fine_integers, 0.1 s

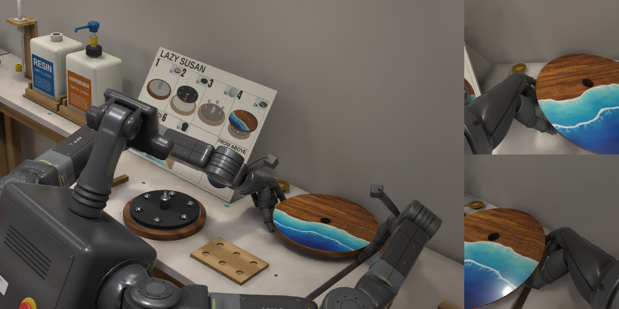R 757 -234 12, -12 49 -86, 96 27 2, 65, tips 17 -9 123, 15 98 126, 6 44 74, -9 41 66, -21 39 60. L 675 -17 11, 24 -44 -87, -90 -44 -2, 72, tips 14 11 122, 15 -108 123, 7 -44 74, -10 -40 66, -21 -39 60. Camera -443 -940 890, 64 63 -45, 72 -69 7
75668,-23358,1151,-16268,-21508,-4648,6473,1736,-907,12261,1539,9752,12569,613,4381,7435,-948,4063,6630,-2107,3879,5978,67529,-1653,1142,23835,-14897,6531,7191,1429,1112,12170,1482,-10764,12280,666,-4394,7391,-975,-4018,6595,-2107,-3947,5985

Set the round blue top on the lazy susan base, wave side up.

75390,-22626,1195,-16365,-21430,-4671,6126,1828,-821,12265,1959,9153,12725,618,4369,7490,-951,4074,6629,-2139,3859,6030,67657,-2259,1320,24010,-14736,6664,5706,1622,812,12269,2015,-10938,12233,667,-4400,7394,-980,-4008,6536,-2172,-3958,5946
